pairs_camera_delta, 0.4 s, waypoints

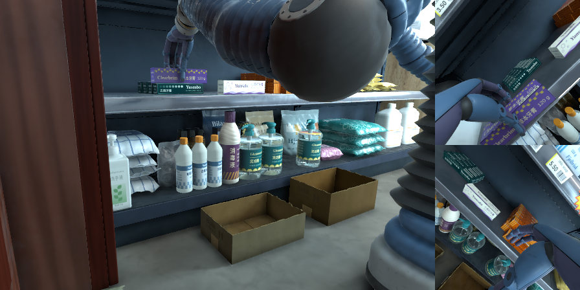R 375 -328 1009, -1 98 22, -51 -19 84, 116, tips 15 -27 139, 23 111 142, 6 111 142, -11 112 137. L -116 -220 854, -17 85 50, 44 52 -73, 40, tips 15 -14 145, 23 -69 142, 6 -70 142, -11 -71 137. Camera 530, 1 -97 -22

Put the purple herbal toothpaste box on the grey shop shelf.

R: position x=+0 y=+0 z=+0 | L: position x=-79 y=-8 z=+60 rotation rx=-0.1 ry=-1.6 rz=+0.0 grip=-15 thumb thumb_x=+0 thumb_y=-9 thumb_z=+1 index index_x=+0 index_y=+6 index_z=-1 middle middle_x=+0 middle_y=+4 middle_z=-1 ring ring_x=+0 ring_y=+2 ring_z=-1
